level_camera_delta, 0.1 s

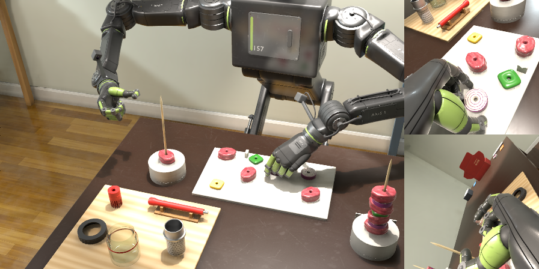R -232 705 1128, 83 -13 -54, -53 6 -84, 34, tips 16 13 109, 15 81 110, 7 43 74, -10 40 66, -21 39 60. L 166 892 1056, -21 93 31, 82 0 57, 34, tips 15 -13 125, 15 -80 125, 6 -44 74, -10 -40 66, -22 -39 60. Base. Camera 917, -3 59 81, 100 5 0

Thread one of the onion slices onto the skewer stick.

R500500500500500500499t500501501i500500500m500500499r500500499l500500499 L500500500500500500485t500488500i500512500m500500500r500500500l500500500 B500500500
